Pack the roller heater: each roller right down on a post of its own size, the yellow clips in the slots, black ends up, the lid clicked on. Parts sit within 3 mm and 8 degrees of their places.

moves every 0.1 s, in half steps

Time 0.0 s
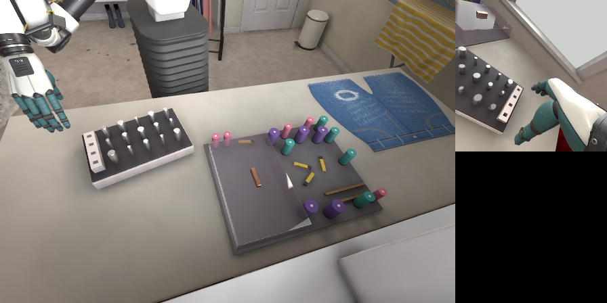C555 R397607351500600500548500412096t515488623i521606624m504606625r487607622l472604602e356600434

R500496503
hold
Ri501500500r500489501l500498501
Ri502500500m501500500r500458494l502476507
Rm502500500r502436467l506446496
Rm502500500r503448447l507438468
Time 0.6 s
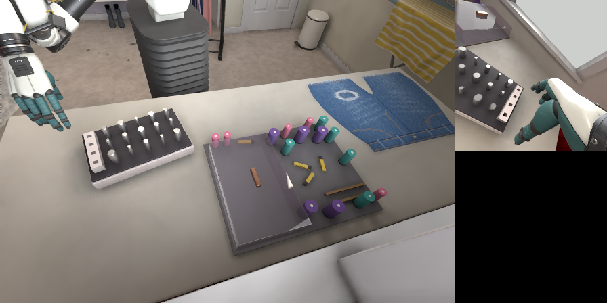C555 R397607351500600500548500412096t515488623i523605624m505606625r488564615l474578609e356599434

Ri501500500r502475456l504461454
Rl502488462
hold
Rt500501500i500499500m500499500r500501495l501500494
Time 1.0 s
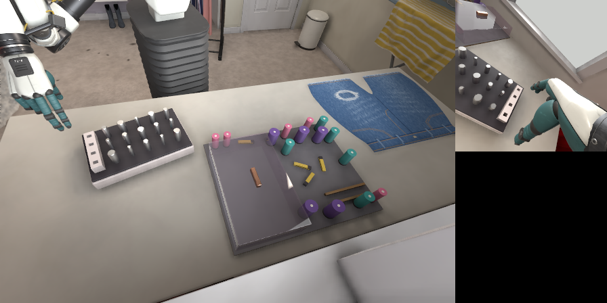C555 R397607351500600500548500412096t515488623i524605624m506606625r490539571l479539562e356599434

R488496495500504500500t500512501i500485501m500488500l500500498
R469494481500510500500i500485501
R441504465500516500500t500515501i500487500m500488500
R418522451500522500500t500513500i500489500m500488500
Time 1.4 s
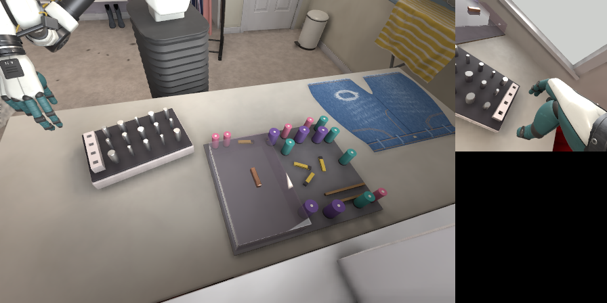C555 R391607347500600501543500410077t515500624i524590625m506594625r490540567l478539560e355598433

R403540444499526502500t500513500i500488500m500488500
R400546441497528500500t500512500i500490500m500488500
R402546442497528500500t500505500i500495500m500495500
R400546441499530502500t500503500i500498500m500495500
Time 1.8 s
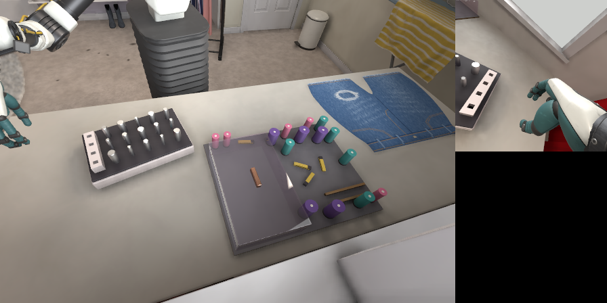C555 R373615336501600500527500404050t515514624i524578625m506581625r490540567l478539560e356598433

R403550441499528502500t500499500m500499500
R409552443499526502500t500508499i500495499m500495499r500500498l501500499
R429550457499520502500t500499500i500499500m500499500r500500499l501500500
R452542472499514502500t500509499i500496500m500495499r500500498l500500499
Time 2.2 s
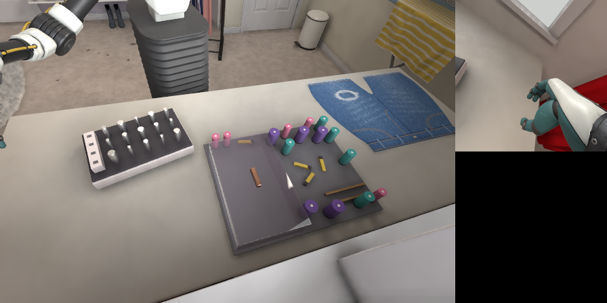C555 R355626325501600501510501400043t515518624i524575625m506577625r490540566l479539559e365597426

R476528488499508502500t500498500i500502500m501500500r500500501l500500501
hold
Rr500500501
hold
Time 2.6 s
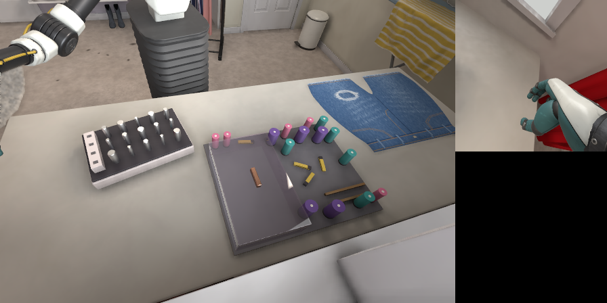C555 R352630323500600500506500400045t515517624i524577625m507577625r490540566l479539560e367596424

R502496504
Rm499500500
hold
R500494506
R501492508
R501492508
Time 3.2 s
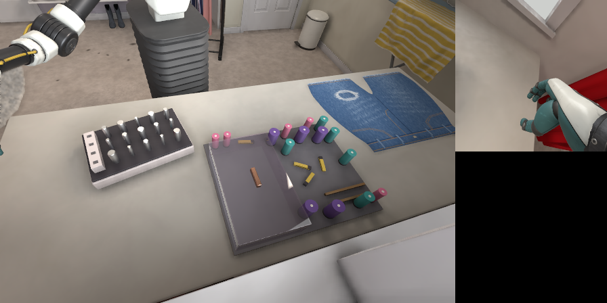C555 R352630323500600500506500400046t515516624i524577625m506577625r490540566l479539560e367596424

hold
R502494504
hold
hold
B502502503
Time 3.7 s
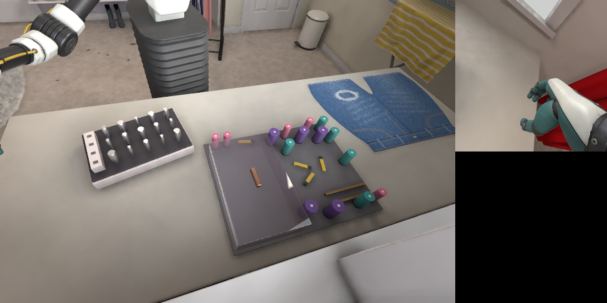C555 R352629323500600500506500400046t515516624i524577625m506577625r490540566l479539560e367596424

B508506512
B516511523
B524516534
B530522544
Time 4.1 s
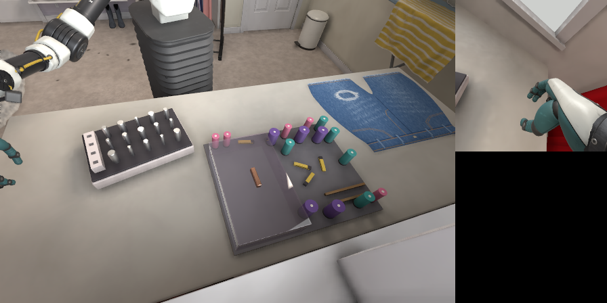C555 R374629314501600500514500401046t515516624i524577625m506577625r490540566l479539560e379596417

B535527552
B540531560
B544534566
B547536570
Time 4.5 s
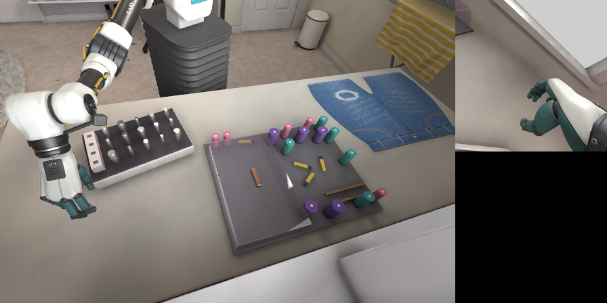C555 R431629298500600500531500405046t515516624i524577625m506577625r490540566l479539560e415596402

B548538572
B548538572
B548538572
B545535568
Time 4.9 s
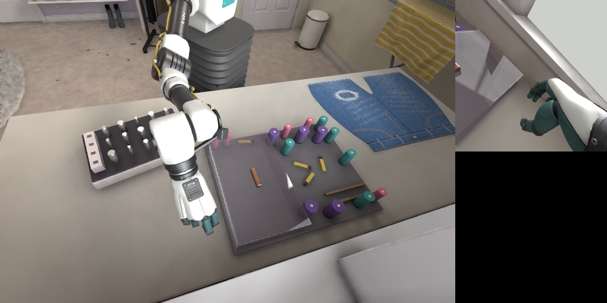C555 R501629292500600500549500413046t515516624i524577625m506577625r490540566l479539560e464596390

B541532563
B538529557
B532524549
B527520540
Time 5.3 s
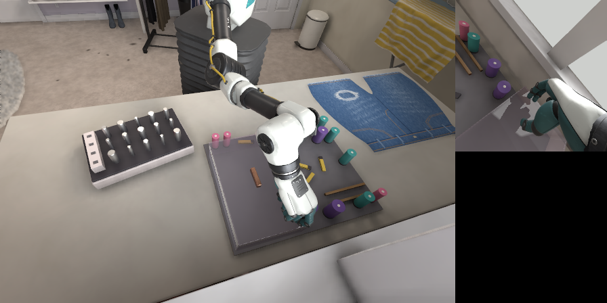C555 R554630298500600500562500422046t515516624i524577625m506577625r490540566l479539560e504596389

B520514529
B512509518
hold
hold
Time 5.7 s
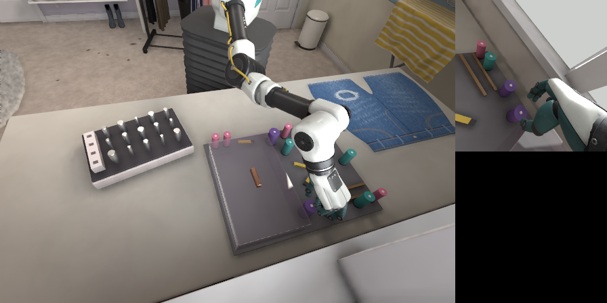C555 R568629301500600500566500425046t515516624i524577625m506577625r490540566l479539560e518596390

hold
hold
hold
hold
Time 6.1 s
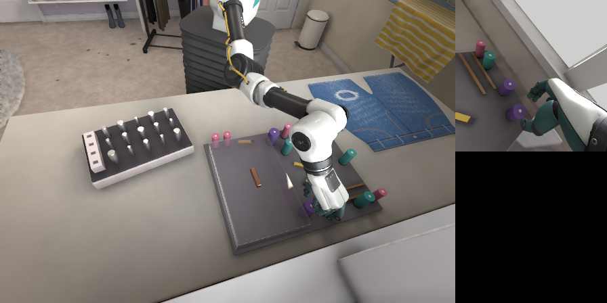C555 R568630301500600500566500425046t515516624i524577625m506577625r490540566l479539560e518596390

hold
hold
hold
R499496504
hold
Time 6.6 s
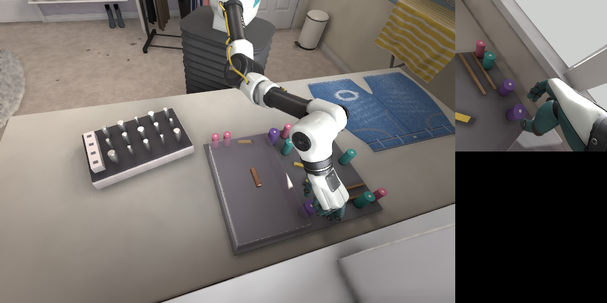C555 R568629301500600500566500425046t515516624i524577625m506577625r490540566l479539560e518596390

hold
hold
R499512507
R499532510
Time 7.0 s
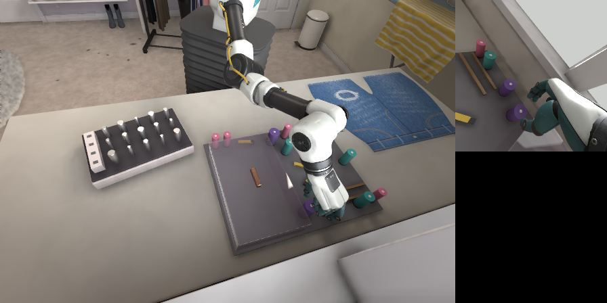C555 R568631301500600500566500425046t515516624i524577625m506577625r490540566l479539560e518596390

R498550511
R498554509
R498546506
R499532504t500506500i500495500m500495500
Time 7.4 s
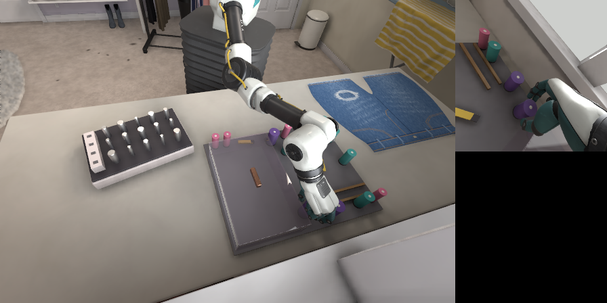C555 R568641302500600500566500425046t515516624i524577625m506577625r490540566l479539560e517600392

R499514504t500503500i500499500m500499500l500500499
R499504504t501517497i499493499m500493498r500500498l500500498
Rt500503500i500496500m500496500r500500499l501500500
Rt500502501i500497501
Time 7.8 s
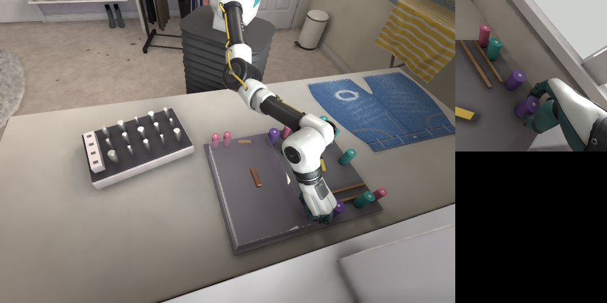C555 R568643302500600500566500425033t515524624i523572625m506571624r490540565l479539559e518601392

Rt500502500i500499500m500500501l500500501
Rt502521495i499493499m500493498r500500498l500500498
Rt504535487i499485496m500486495r500500497
R496482505t504535485i498482495m500484493l501500497
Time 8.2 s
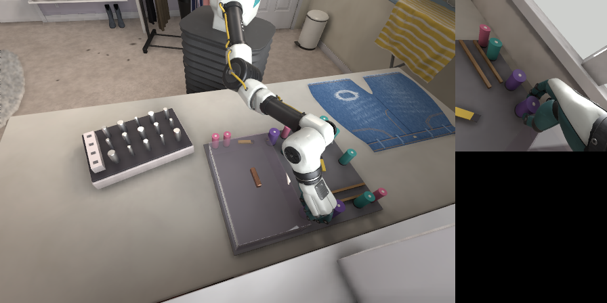C555 R568643302500600500566500425029t516528623i524572625m506571625r490540563l479539558e518601392

R495456506500498500500t504534486i498479494m500481493r500500497l501501497
R488420508500494500500t503531487i498480494m499482493r500500497
R481392510500490500500t503529488i498481495m499483494l501501498
R470382514500484500500t502527490i498484496m499486496r500500497l500500498
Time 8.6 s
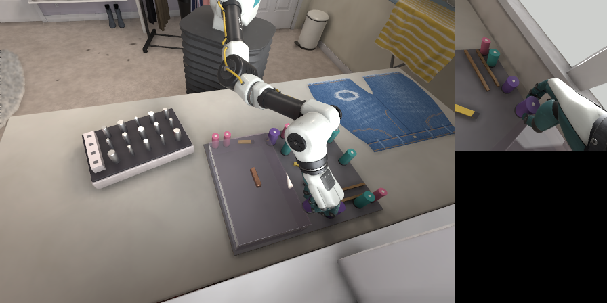C555 R566629303500600500569500428028t516527624i524572625m506570624r490540560l479540555e514598390

R462388517500478500500t502523492i498486497m500489497l500500498
R451410521500470500500t502521493i498488497m500490497r500501497l500500498
R439438525500464500500t501519495m500491497l500501498
R438466526500466500500t501517495i499489498
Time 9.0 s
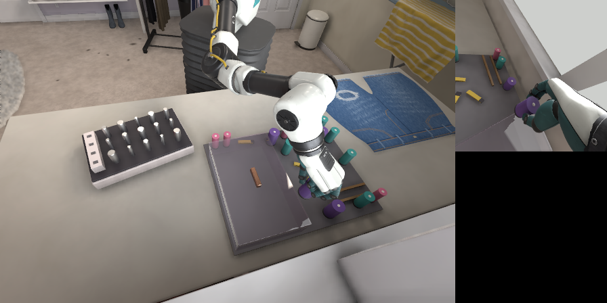C555 R557614306499600500582500443029t515526624i523572625m506570625r490541557l479541552e502589387

R451488521501472498500t501516495i499490498m500492497r500501499
R471502515501484498500m500493498l500501499
R487504510501492498500t501517495m500492498r500501499
Rt502520494i499489497m500491497r499501499
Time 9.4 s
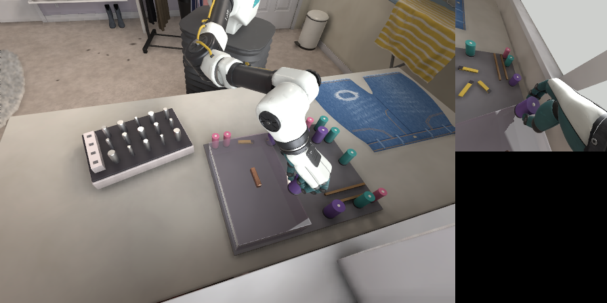C555 R552614308500600500587500452029t515526624i523572625m506570625r490542556l478542551e491583386

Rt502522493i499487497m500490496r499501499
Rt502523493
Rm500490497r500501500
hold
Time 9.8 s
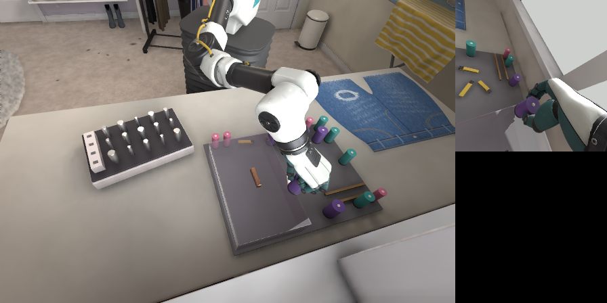C555 R552614308500600500587500452029t515526624i524571625m506570625r490543556l478542551e491583386

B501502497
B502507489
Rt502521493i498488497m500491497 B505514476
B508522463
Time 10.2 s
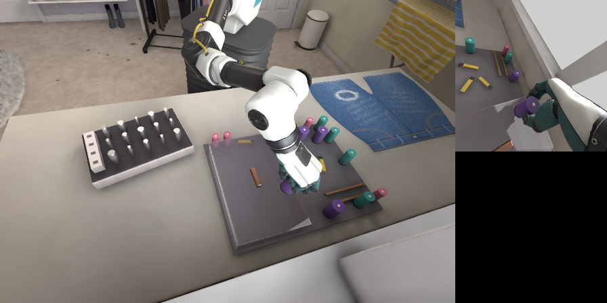C555 R545614309500600501585500448029t515527624i524571625m506570625r490543556l478542551e489583389

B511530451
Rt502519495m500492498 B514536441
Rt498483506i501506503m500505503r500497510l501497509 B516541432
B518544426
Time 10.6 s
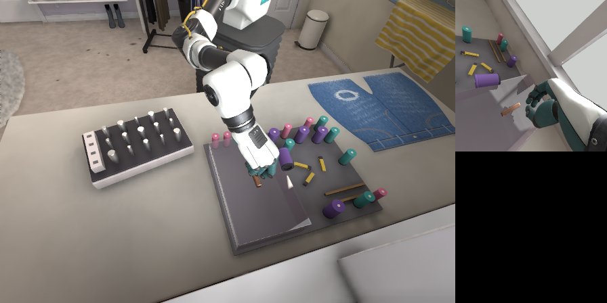C555 R521614318500600500575500434010t516538622i523564624m506563624r490541561l479540555e480583405

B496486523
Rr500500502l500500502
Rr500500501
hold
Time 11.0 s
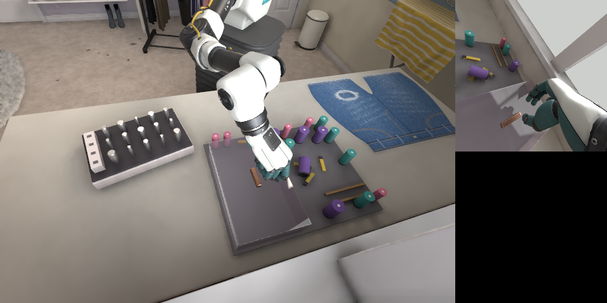C555 R529615313501600501579500439026t515526625i523568626m506567625r490540566l479539560e483582402

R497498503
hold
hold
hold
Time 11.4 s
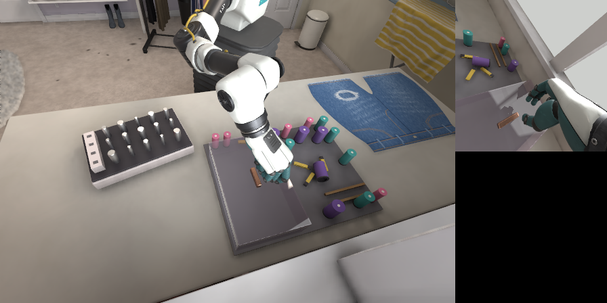C555 R532613315500600500579500439026t515526625i523568626m506567625r490540566l479539560e481582400

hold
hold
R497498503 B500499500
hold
